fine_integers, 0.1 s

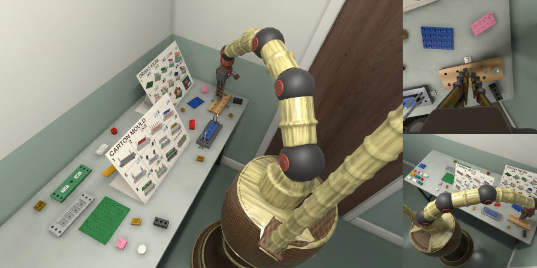R 578 -507 79, 0 0 -100, -2 -100 0, 7. Base. Camera 99 542 993, 31 -58 -75, -81 -58 11
57845,-50724,7861,-31413,241,68,653,0,0,0

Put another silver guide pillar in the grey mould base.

57756,-50658,10119,-31414,242,65,0,24,-9,0
